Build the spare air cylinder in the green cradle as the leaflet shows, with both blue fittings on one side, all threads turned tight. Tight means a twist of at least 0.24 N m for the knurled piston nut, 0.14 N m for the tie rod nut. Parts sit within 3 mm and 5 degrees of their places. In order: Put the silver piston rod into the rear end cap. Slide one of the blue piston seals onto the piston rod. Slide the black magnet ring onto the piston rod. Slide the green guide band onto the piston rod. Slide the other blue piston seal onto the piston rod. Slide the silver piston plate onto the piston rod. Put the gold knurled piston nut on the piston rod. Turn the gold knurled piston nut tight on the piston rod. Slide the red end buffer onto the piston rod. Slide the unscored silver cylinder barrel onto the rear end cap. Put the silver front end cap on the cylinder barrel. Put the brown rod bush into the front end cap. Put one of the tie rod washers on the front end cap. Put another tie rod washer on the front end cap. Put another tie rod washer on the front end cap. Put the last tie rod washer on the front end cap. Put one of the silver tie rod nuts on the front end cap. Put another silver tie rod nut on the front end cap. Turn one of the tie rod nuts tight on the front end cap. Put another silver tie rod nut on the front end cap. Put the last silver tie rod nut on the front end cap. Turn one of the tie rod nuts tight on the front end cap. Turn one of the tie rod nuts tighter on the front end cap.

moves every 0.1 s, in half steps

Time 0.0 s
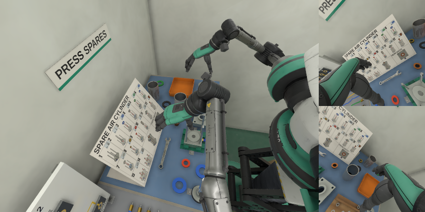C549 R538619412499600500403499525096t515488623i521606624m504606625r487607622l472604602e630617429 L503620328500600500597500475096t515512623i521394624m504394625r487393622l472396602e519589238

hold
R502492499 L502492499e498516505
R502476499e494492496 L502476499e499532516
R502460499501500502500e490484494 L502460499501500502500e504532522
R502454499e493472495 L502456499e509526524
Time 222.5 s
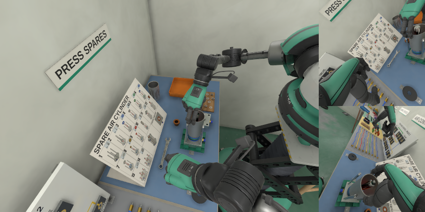C549 R524632348501600499443500418062t514508624i524585625m506584625r490543556l478541551e585618429 L505618283499600500576500435031t516485608i516421608m506457574r490460566l479461559e585586211

R501518502
R501520502
R501520502
R500524500t503524498m500490499
R500522500
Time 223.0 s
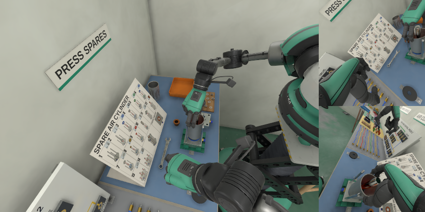C549 R525638348501600499443500418062t515508624i524585625m506584625r490543556l478541551e587620430 L505618283499600500576500435031t516485608i516421608m506457574r490460566l479461559e585586211

R500522500
R500522500
R501522502
R501520502
R500518500
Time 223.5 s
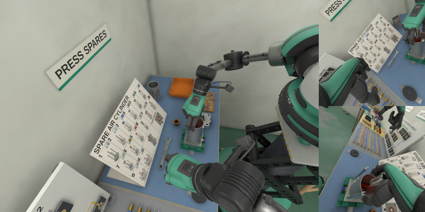C549 R525644348500600499443500418062t516508624i524585625m506584625r490543556l478541551e588623430 L505618283499600500576500435031t516485608i516421608m506457574r490460566l479461559e585586211

R500510500
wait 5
Rt501523497
hold
hold
R501498502t500512499i500494500m500494499
Rt501500500i500499500m500499500
Rt500499500i500501500m500501500
Rt500499500i500502500m500502500
Rt500499500i500502500m500502500
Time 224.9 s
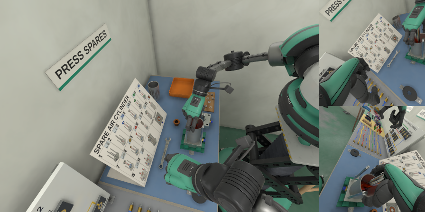C549 R525645348500600499443500418066t515506624i524587625m506586625r490543556l478541551e589624430 L505618283499600500576500435031t516485608i516421608m506457574r490460566l479461559e585586211

Rt500498500i500502500m500503500
Rt500495500i499505500m500507500r500499504l500500502
Rt500496500m500507500l500499503
Rm499506500r500498507l501498506
hold
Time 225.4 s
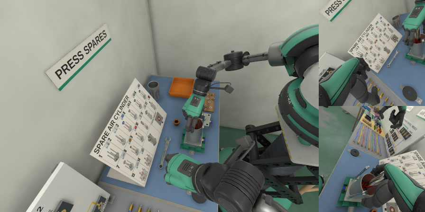C549 R525645349501600500443500418077t515501624i524592625m507593625r490542559l478541554e589624430 L505618283499600500576500435031t516485608i516421608m506457574r490460566l479461559e585586211

R500490500m499500500r500501503l500500503
R500476500m500499500r500500502l500500502
R500462500m500498500r500500502l500500502
R500458500r500499502
R500456500m500498500
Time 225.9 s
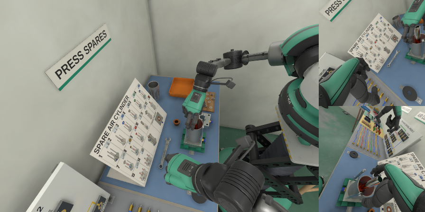C549 R525638348501600499443500418078t515501624i523593625m506594625r490541565l478539559e587621430 L505618283499600500576500435031t516485608i516421608m506457574r490460566l479461559e585586211

R501454502
R500454500m500498499
R498456501
R500458500
R500460500m500501500
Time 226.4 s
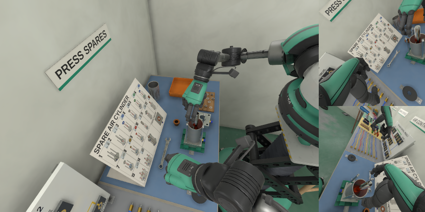C549 R525626348501600499443500418076t515501624i523593625m506591625r490541566l478539559e583616429 L505618283499600500576500435031t516485608i516421608m506457574r490460566l479461559e585586211

R503468510t500495500i500505500m500506501
R510480529500498500500t500490500i500507501m500511501
R514484551500494500500t500488498i500511499m500513500
R520482575502492499500t500492499i500508499e537490547
R530486588502492499500e547490555
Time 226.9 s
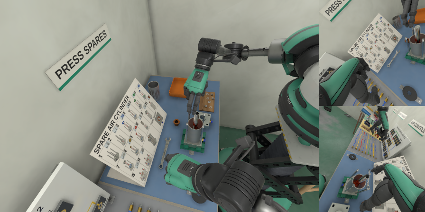C549 R527620359501600500446500416096t515489623i524604625m506605625r490541566l478539559e587613435 L505618283499600500576500435031t516485608i516421608m506457574r490460566l479461559e585585211

R538492590500490500500m500501500
R539516574500488500500
R534552550502488499500
R528580529501490497500
R522594513499490498500
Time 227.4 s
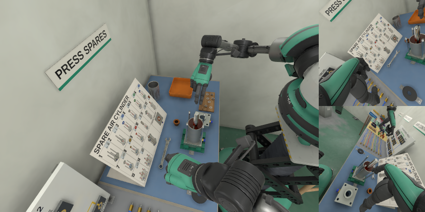C549 R537629376501600500455500411096t515487623i523604625m506606625r490541566l478539559e604617446 L506618283499600500576500435031t516485608i516421608m506457574r490460566l479461559e585586211

R519598506500490500500
R516598505501490502500
R516594505500492500500
R516592505500492500500
R513580503500492500500
